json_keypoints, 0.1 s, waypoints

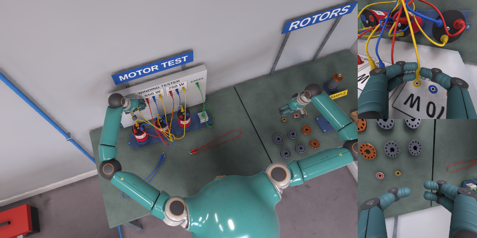R 393 -466 192, 9 20 -98, 0 98 20, 23, tips 0 -20 129, 12 19 131, -12 19 130. L 645 262 241, 22 -33 -92, -1 94 -34, 4, tips 0 12 131, 12 -7 130, -12 -10 132. Base. Camera -91 204 1548, 42 -8 -90, -30 -95 -5
{"right": {"points": [381.5, -489.6, 308.9, 392.6, -486.8, 187.6, 392.8, -445.1, 196.0], "thumb": [0.0, -20.4, 129.3], "index": [11.5, 19.4, 130.7], "middle": [-11.5, 19.0, 130.4]}, "left": {"points": [618.8, 301.2, 351.1, 645.2, 273.0, 236.8, 645.5, 250.8, 244.8], "thumb": [0.0, 12.4, 130.5], "index": [11.5, -6.9, 130.4], "middle": [-11.5, -9.8, 131.9]}, "base": [0.0, 0.0, 0.000]}

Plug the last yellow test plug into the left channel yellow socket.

{"right": {"points": [381.8, -488.8, 309.0, 393.0, -486.6, 187.6, 392.7, -443.8, 196.1], "thumb": [0.0, -21.0, 129.2], "index": [11.5, 19.1, 130.9], "middle": [-11.5, 19.1, 130.3]}, "left": {"points": [627.9, 301.0, 351.5, 654.5, 271.2, 237.9, 654.7, 252.4, 244.6], "thumb": [0.0, -5.7, 117.5], "index": [11.5, 6.0, 122.3], "middle": [-11.5, 7.2, 121.8]}, "base": [-0.6, -0.1, 0.000]}
